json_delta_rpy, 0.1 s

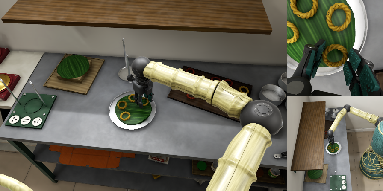R 780 -74 64, 1 1 -100, 73 -68 0, 49. Base. Camera 106 -189 958, 61 10 -78, 12 -99 -4

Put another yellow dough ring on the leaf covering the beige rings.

{"arm": {"position": {"x": 0.7, "y": 0.0, "z": -3.2}}}
